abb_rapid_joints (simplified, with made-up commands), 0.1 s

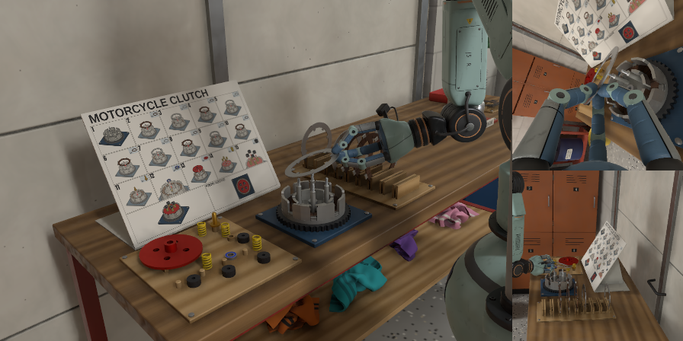R joints 41 39 139 95 79 -2, 391 -38 991, 69 67 -25, -18 -18 -97, 0, tips 0 -8 147, 5 4 146, -6 4 145. Torso joints 306. Base. Camera -214 694 1334, 72 -59 -37, -65 -75 -6
MoveAbsJ [40.8,38.9,138.7,95.4,79.2,-1.6], v10, fine, tool0;
g_MoveTo 0.0;
Set_thumb [0.0,-8.2,146.6];
Set_index [5.1,4.4,145.7];
Set_middle [-5.7,4.5,145.2];
Set_torso [305.8];
Set_base [0.0,0.0,0.0];

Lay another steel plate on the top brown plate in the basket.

MoveAbsJ [40.2,40.6,138.1,96.2,78.5,-2.8], v80, fine, tool0;
g_MoveTo 5.8;
Set_thumb [0.0,7.2,137.3];
Set_index [-11.7,-7.0,132.8];
Set_middle [9.9,-5.9,133.4];
